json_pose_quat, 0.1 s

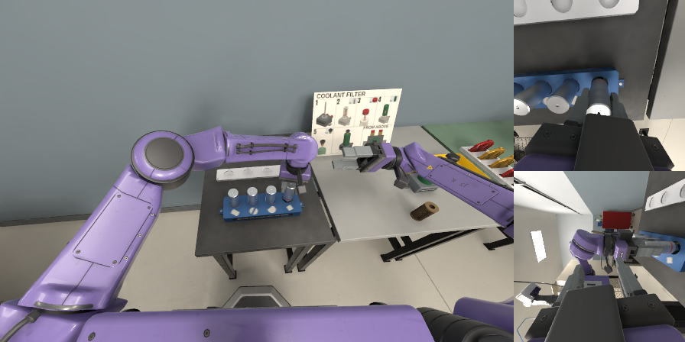R 471 -260 269, 0 100 0, 22 0 -97, 60. L 477 -132 103, 0 0 -100, -18 -98 0, 37. Camera 127 -2 637, 63 -1 -77, -2 -100 0
{"right": {"position": [0.471, -0.260, 0.269], "rotation": [0.703, -0.703, -0.079, -0.081], "gripper": 0.060}, "left": {"position": [0.477, -0.132, 0.103], "rotation": [0.001, -0.996, 0.093, -0.001], "gripper": 0.037}}

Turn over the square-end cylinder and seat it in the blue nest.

{"left": {"position": [0.477, -0.132, 0.093], "rotation": [0.001, -0.993, 0.114, -0.001], "gripper": 0.027}}
